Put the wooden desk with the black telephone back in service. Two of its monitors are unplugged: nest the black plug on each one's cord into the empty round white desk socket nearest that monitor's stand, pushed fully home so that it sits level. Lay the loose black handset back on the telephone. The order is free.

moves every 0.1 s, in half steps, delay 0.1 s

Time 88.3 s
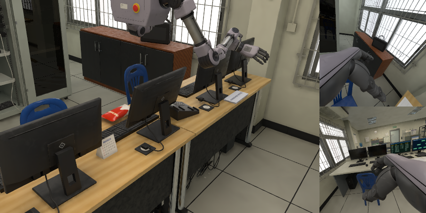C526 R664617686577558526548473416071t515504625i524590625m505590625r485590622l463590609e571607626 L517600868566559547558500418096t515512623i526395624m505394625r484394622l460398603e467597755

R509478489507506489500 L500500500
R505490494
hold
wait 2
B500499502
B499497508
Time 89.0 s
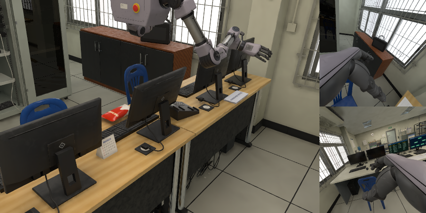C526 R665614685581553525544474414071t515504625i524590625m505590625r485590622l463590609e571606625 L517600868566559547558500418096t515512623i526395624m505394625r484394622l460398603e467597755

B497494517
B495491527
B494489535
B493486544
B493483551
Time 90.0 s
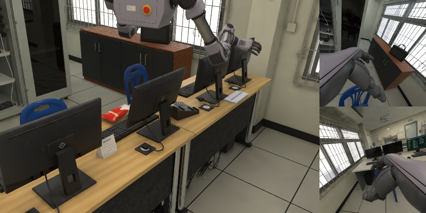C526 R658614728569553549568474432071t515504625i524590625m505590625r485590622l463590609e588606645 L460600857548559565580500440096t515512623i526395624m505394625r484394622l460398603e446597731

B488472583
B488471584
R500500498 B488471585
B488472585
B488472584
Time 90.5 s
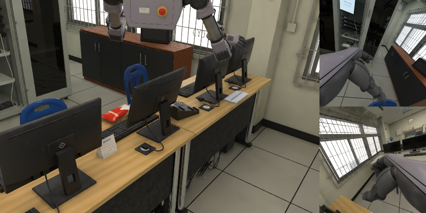C526 R638614766551553567586474455071t515504625i524590625m505590625r485590622l463590609e596606666 L411600830527559576594500467096t515512623i526395624m505394625r484394622l460398603e435597705

B488472584
B489472581
B489473579
B490476573
B490478568
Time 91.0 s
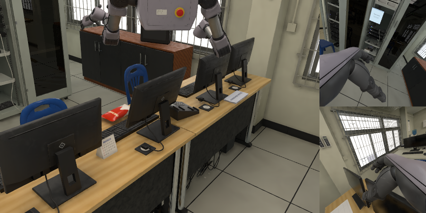C526 R611614794532553579594474480071t515504625i524590625m505590625r485590622l463590609e598606683 L376600794506559581600500493096t515512623i526395624m505394625r484394622l460398603e432597683

B491480561
B491481555
B493484548
B494487540
B495490532
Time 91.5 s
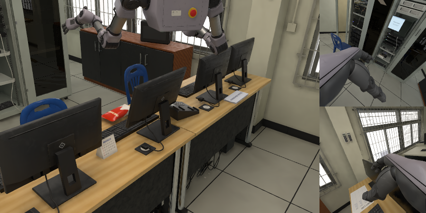C526 R584614811513553584597474502071t515504625i524590625m505590625r485590622l463590609e596606701 L354600757487559580599500516096t515512623i526395624m505394625r484394622l460398603e434597661

B496492524
B498495514
B499498506
B498500505
B495501512
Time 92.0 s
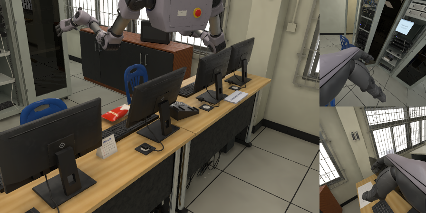C526 R575614814507553584596474508071t515504625i524590625m505590625r485590622l463590609e595606705 L350600747482559579597500522096t515512623i526395624m505394625r484394622l460398603e436597656

B492501523
B488501532
B485500540
B482500547
B480501555
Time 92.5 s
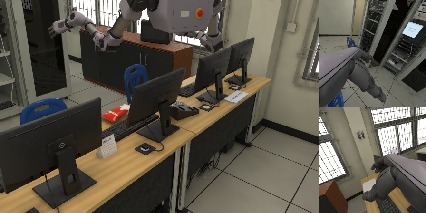C526 R558614813498553585595474518071t515504625i524590625m505590625r485590622l463590609e588606707 L341600722474559576595500532096t515512623i526395624m505394625r484394622l460398603e436597640

B477501563
B475501569
B473501573
B471501578
B470500582
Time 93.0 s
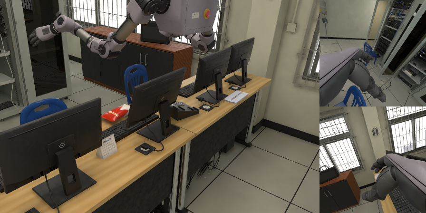C526 R520614805478553582588474540071t515504625i524590625m505590625r485590622l463590609e574606708 L331600665456559568584500554096t515512623i526395624m505394625r484394622l460398603e444597605

B470500582
B469500584
B468501587
B469501586
B469501584
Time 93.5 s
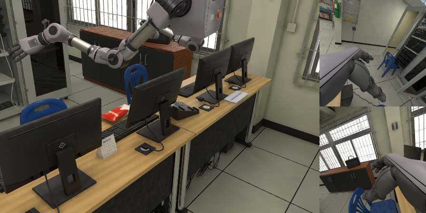C526 R476614781454553571571474565071t515504625i524590625m505590625r485590622l463590609e556606706 L338600590438559551564500577096t515512623i526395624m505394625r484394622l460398603e464597567

B470500580
B471500577
B474501573
B476501568
B477501562
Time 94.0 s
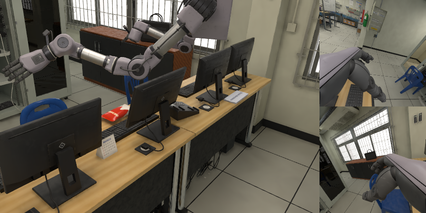C526 R444614748436553556550474582071t515504625i524590625m505590625r485590622l463590609e542606699 L365600527426559532540500592096t515512623i526395624m505394625r484394622l460398603e491597541

B479501556
B482501548
B486501539
B489500531
B492500523
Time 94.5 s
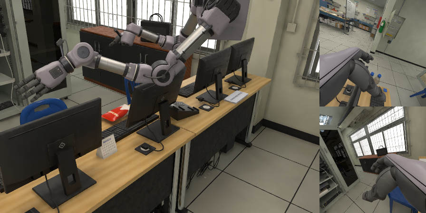C526 R430614725428553544536474590071t515504625i524590625m505590625r485590622l463590609e536606694 L389600493422559519524500597096t515512623i526395624m505394625r484394622l460398603e508597530

B495500513
hold
hold
hold
hold
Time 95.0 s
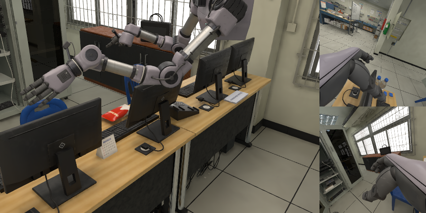C526 R426614719426553541532474591071t515504625i524590625m505590625r485590622l463590609e534606692 L396600485421559515519500598096t515512623i526395624m505394625r484394622l460398603e513597527

hold
R508524503496500498500
R520550504492502495500
R531576507488504495500
R540590506486504495500
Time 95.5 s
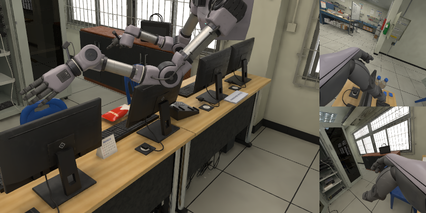C526 R429621719427556540532477592071t515504625i524590625m505590625r485590622l463590609e537607693 L396600485421559515519500598096t515512623i526395624m505394625r484394622l460398603e513597527

R545594508487504493500
R549594509487506493500
R553590511487508493500
R557590509485508493500
R563588510487508493500
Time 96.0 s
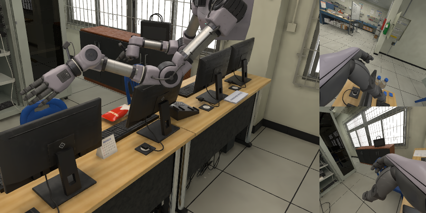C526 R442645722433565536536486592071t515504625i524590625m505590625r485590622l463590609e546609693 L396600485421559515519500598096t515512623i526395624m505394625r484394622l460398603e513597527

R565586510487510491500
R569582509487510491500
R571578511487510493500
R573574511489512493500
R577572511489512493500
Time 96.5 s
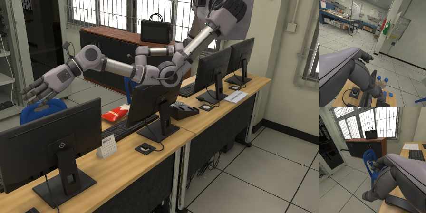C526 R458665724439572534542494590071t515504625i524590625m505590625r485590622l463590609e554609694 L396600485421559515519500598096t515512623i526395624m505394625r484394622l460398603e513597527

R581572510489514493500
R583566512491514493500
R583562510491514493500
R581556510491514493500
R565542510494512495500
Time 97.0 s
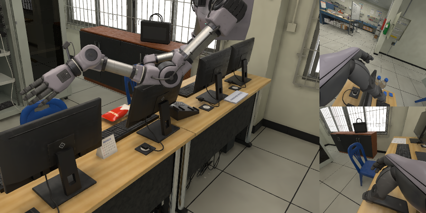C526 R481685727449579534554499584071t515504625i524590625m505590625r485590622l463590609e564608695 L396600485421559515519500598096t515512623i526395624m505394625r484394622l460398603e513597527

R548530507496508496500
R526516502
R508506501498502498500
hold
hold
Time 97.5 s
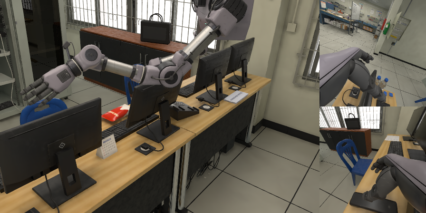C526 R490690728452581534558500581071t515504625i524590625m505590625r485590622l463590609e566608696 L396600485421559515519500598096t515512623i526395624m505394625r484394622l460398603e513597527

hold
R488514495500494498500
R477530492498490498500
R467542485496486496500
R465548485496484496500
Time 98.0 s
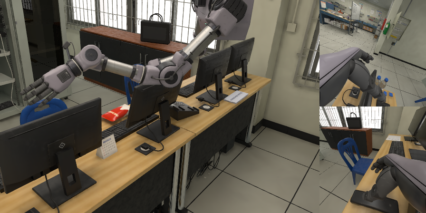C526 R488693727452582532556500583071t515504625i524590625m505590625r485590622l463590609e564609694 L396600485421559515519500598096t515512623i526395624m505394625r484394622l460398603e513597527

R471540487496486496500
R479530490498490496500
R488516497
R496506498
hold
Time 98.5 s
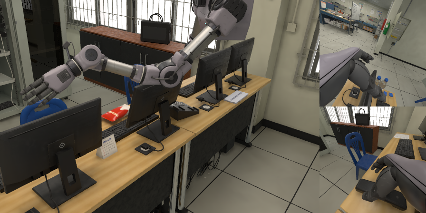C526 R481703724452584526547500588071t515504625i524590625m505590625r485590622l463590609e556612688 L396600485421559515519500598096t515512623i526395624m505394625r484394622l460398603e513597527

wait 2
L500498500
R500502500e492492495 L500490500e500490500
Re487484491 L500482500e500480500
R498500500e485480491 L500478500e500478500
R500498500e490486495 L500486500e500484500
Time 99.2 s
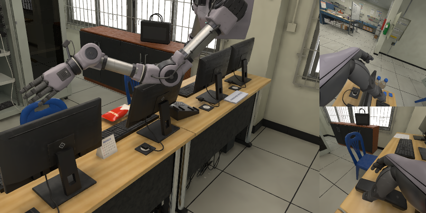C526 R481703724452584526547500588071t515504625i524590625m505590625r485590622l463590609e554611687 L396598485421559515519500598096t515512623i526395624m505394625r484394622l460398603e513595527

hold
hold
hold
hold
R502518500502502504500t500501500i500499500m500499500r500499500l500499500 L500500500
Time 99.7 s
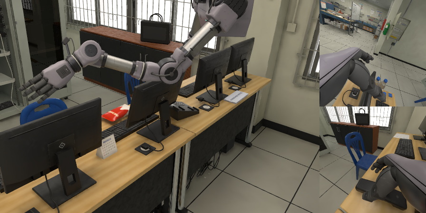C526 R481703724452584526547500588071t515504625i524590625m505590625r485590622l463590609e553609686 L396596485421559515519500598096t515512623i526395624m505394625r484394622l460398603e513593527

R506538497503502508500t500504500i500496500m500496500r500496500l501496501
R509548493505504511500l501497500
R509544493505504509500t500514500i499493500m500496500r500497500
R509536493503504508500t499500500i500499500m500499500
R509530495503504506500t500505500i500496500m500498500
